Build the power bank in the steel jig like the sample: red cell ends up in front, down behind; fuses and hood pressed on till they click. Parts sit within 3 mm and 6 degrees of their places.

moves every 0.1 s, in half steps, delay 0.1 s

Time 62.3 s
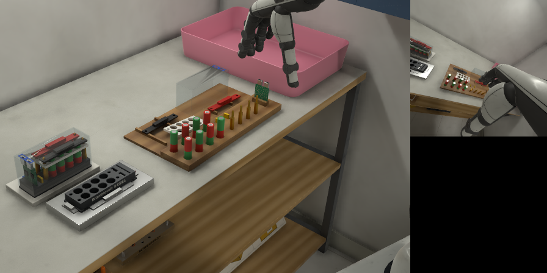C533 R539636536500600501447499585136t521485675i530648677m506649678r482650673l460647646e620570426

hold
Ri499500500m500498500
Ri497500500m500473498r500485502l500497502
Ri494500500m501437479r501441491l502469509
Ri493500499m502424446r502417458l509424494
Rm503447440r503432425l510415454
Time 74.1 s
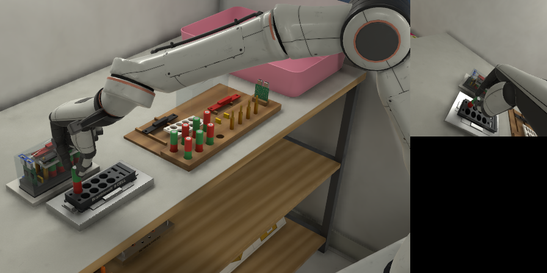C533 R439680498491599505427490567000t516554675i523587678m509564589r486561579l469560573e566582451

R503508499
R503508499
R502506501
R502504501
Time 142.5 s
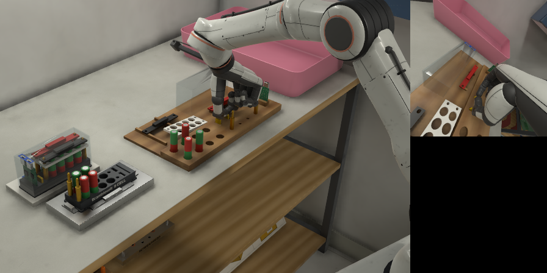C533 R523700589495600495565507576000t525555655i527576657m509562598r486557587l470557578e569596489

Rm500500496r500501496l500501497
R501488498
R499474497m500501497r499501497l500501498
R493454490
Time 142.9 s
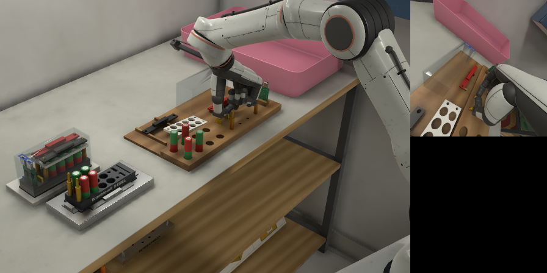C533 R523698589495600495565507576000t524555655i527576657m509562593r486558583l469558575e570596488

R485440480m500501498r500502498
R468432459
R452438441
R444450430
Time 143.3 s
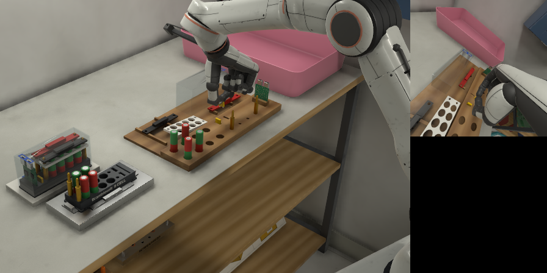C533 R516685581495600496565506576000t524555655i527576657m509563591r486560581l469559574e570591482

R440460424
R437468421
R434472419
R435480420
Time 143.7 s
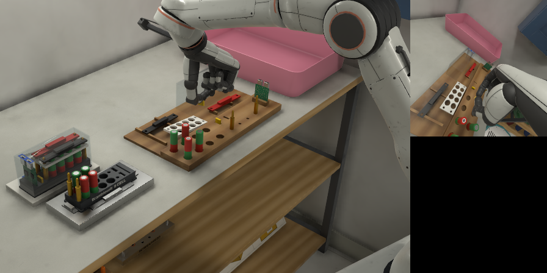C533 R502677564495600496565506576000t524555655i527576657m509563591r486560581l469559574e566589475

R434486417
R436490418
R433494417
R433498417499500502500
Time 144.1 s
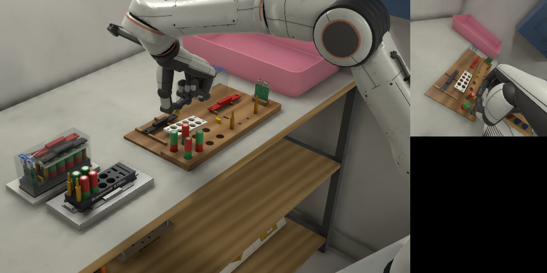C533 R487675546496600496565506576000t524555655i527576657m509563591r486560581l469559574e560590469

R434504417
R435510420
R435516422
R438528423
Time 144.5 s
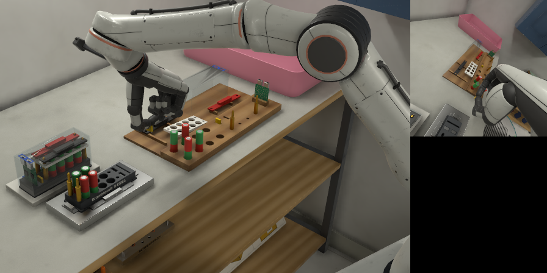C533 R472677529495600496565506576000t524555655i527576657m509563591r486560581l469559574e552595463

R444540430
R458548448
R472550465
R488540483
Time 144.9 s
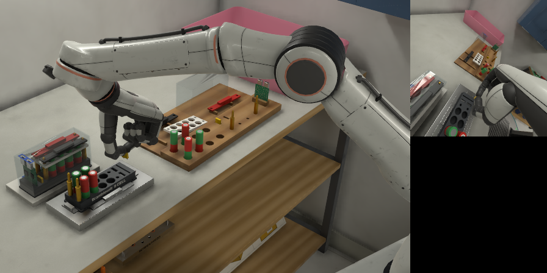C533 R462687517495600496565506576000t524555655i527576657m509563591r486560581l469559574e544602460

R499528493
R504512500
hold
hold
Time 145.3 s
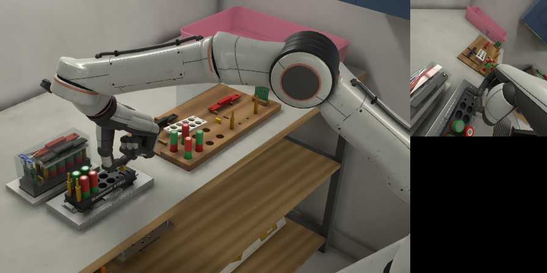C533 R462691516495600496565507576000t524555655i527576657m509563591r486560581l469559574e544603460

hold
R503498499502502501500
R501500498509506500500
R499506497517508497500
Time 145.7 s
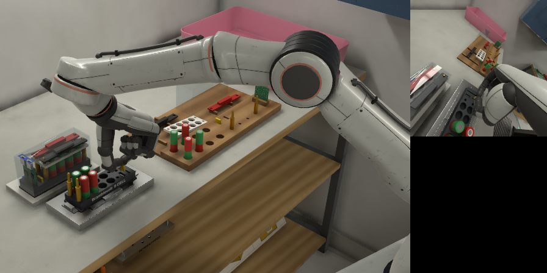C533 R462692516495600498566505575000t524556655i527576657m509563591r486560581l469559574e543603459

R501510498514506498500
R503510499
R504506502
R503504499
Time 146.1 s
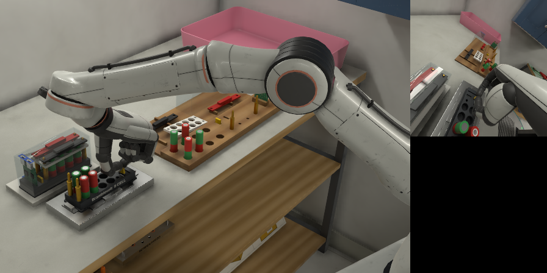C533 R461694516496600505568499573000t524556655i527576657m509563591r486560581l469559574e542605458

R503504499
R503506499
hold
hold
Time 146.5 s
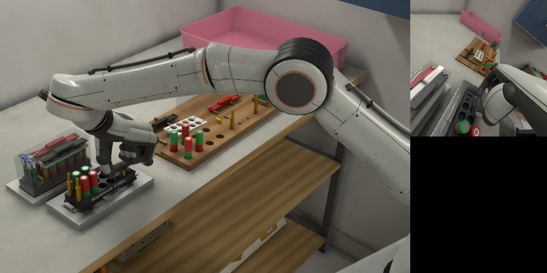C533 R461695516496600505568499573000t524555655i527576657m509563591r486560581l469559574e541605458

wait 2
Rt501503498i500498499
Rt500501500i500499500
Rt500499500i500501500
Rt500498500
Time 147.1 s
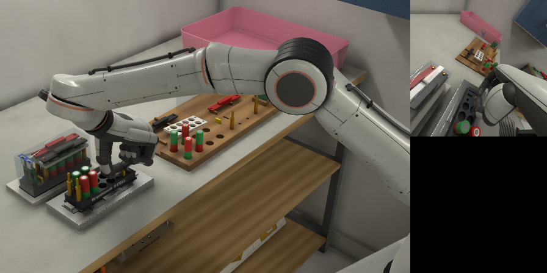C533 R461695516496600505568500573000t524555654i527576657m509563591r486560581l469559574e541605458

Rt500497500i500503500
Rt500497500i500503500
Rt500494500i499507500m500499505r500498503l501498503
Rt500496500m500500508r500498506l501497504
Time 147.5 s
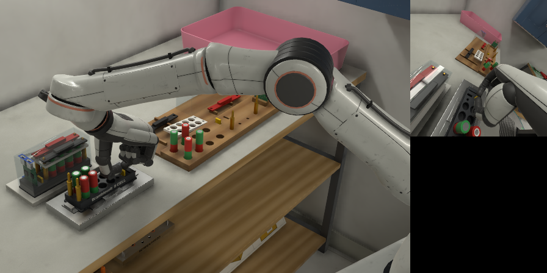C533 R461695516496600505568500573000t524552655i527579657m509563592r486560582l469558574e541605458

Rm500500509r500499505l501497505
Rm500500508r500499503l500499507
R503496499m500499505r500500503
R503486499m500500503r500500503
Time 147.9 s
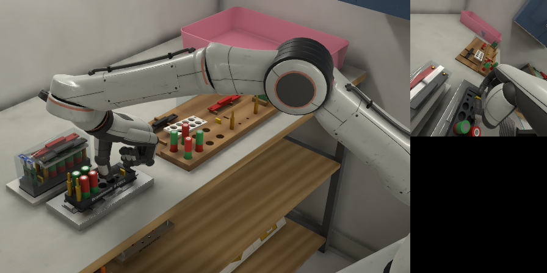C533 R461695516496600505568500573004t524549655i526584657m509562603r486557588l469555582e541605458

R504474502r500500503l501500502
R515460511500498500500m499500501r499500503
R530452525500494500500r499500503
R548452544500490500500m500500501
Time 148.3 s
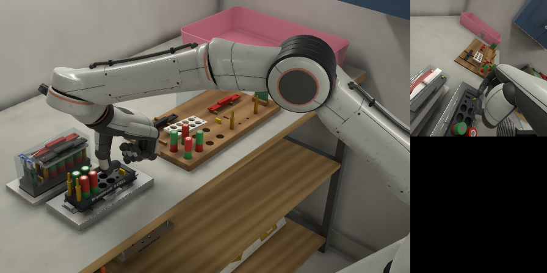C533 R463689518496600505567499574004t524548655i526584657m509562605r486557592l470555585e545601459

R564456558499488497500
R574464564499486497500r500500501
R575470567498486499500
R575476567498486499500
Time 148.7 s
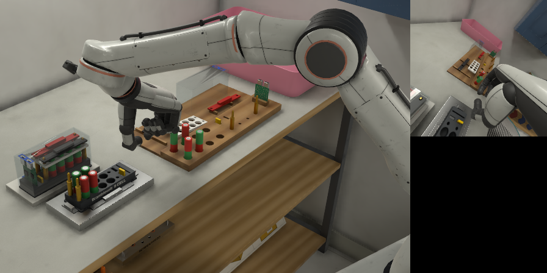C533 R477681531496600503560500580004t524549655i526585657m509562605r486557593l470555585e558590462

R577478568501486498500
R576482565501486498500
R575486567501486498500
R576490570501486498500
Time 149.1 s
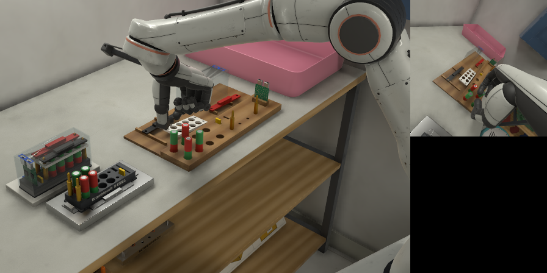C533 R493677546497600502550500587004t524549655i526585657m509562605r486557594l470555585e570582464

R577492568501486498500
R579494569501486498500
R579498569501484498500
R575506567501486498500
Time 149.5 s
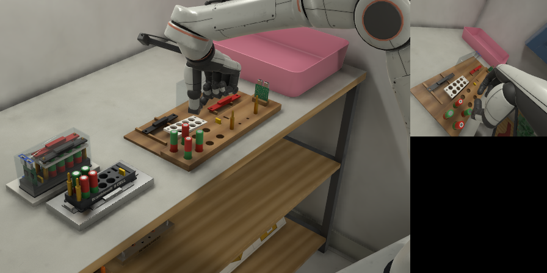C533 R510676561498600501540500592004t524549655i526585657m509562605r486557594l470555585e579579466

R571514565501486498500
R559524553501488498500
R544528538503492499500
R524528520
